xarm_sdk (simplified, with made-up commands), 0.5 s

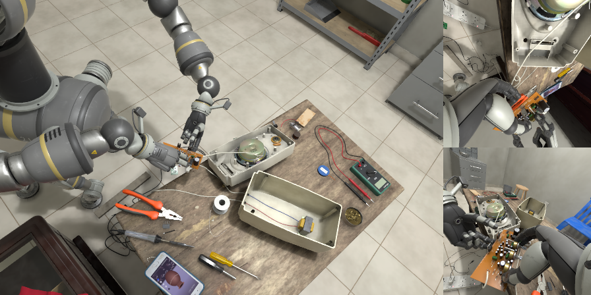R 567 -201 135, 8 34 -94, 98 -21 1, 59, tips 12 5 105, 21 77 105, 5 76 106, -8 36 48, -18 34 43. L 611 -143 117, -15 -97 18, 5 17 98, 45, tips 13 -11 105, 20 -68 105, 5 -68 105, -8 -34 55, -18 -33 50. Camera 669 -588 853, 4 53 -85, 98 13 12
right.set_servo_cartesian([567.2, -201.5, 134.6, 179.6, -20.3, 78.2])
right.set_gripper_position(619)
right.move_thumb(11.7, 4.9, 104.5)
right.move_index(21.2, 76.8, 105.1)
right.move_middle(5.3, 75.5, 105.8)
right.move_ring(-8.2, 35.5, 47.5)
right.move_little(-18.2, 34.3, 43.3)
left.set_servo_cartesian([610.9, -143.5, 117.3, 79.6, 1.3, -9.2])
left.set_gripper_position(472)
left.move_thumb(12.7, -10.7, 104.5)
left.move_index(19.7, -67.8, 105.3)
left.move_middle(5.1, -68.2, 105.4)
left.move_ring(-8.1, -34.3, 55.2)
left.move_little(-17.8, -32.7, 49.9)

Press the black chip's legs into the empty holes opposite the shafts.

right.set_servo_cartesian([567.3, -201.5, 135.0, 179.5, -20.3, 78.2])
right.set_gripper_position(463)
right.move_thumb(15.1, 38.1, 98.4)
right.move_index(19.3, 59.8, 104.5)
right.move_middle(5.2, 58.8, 102.7)
right.move_ring(-8.2, 35.2, 47.7)
right.move_little(-18.0, 34.4, 43.5)
left.set_servo_cartesian([610.5, -149.7, 118.6, 79.7, 1.3, -9.1])
left.set_gripper_position(377)
left.move_thumb(12.7, -16.2, 104.3)
left.move_index(19.6, -63.3, 105.3)
left.move_middle(5.1, -63.6, 105.1)
left.move_ring(-8.1, -33.3, 55.2)
left.move_little(-17.9, -32.7, 50.6)
